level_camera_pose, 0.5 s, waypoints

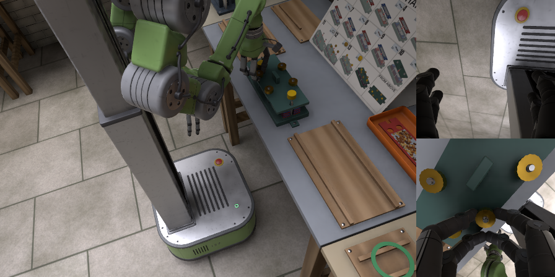R 46 722 814, 1 100 -1, -55 0 -83, 19, tips 18 -17 146, 18 18 146, -18 5 142, -18 -6 142. L -250 1076 952, -27 96 5, 28 13 -95, 126, tips 18 74 147, 18 -74 147, -18 -74 147, -18 74 147. Base. Camera 1601, -12 78 61, 99 15 0
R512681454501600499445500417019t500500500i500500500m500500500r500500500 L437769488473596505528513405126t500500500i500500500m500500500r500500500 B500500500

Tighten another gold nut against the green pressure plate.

R511680454501600500443500418020t500499500i500501500m500501500r500499500
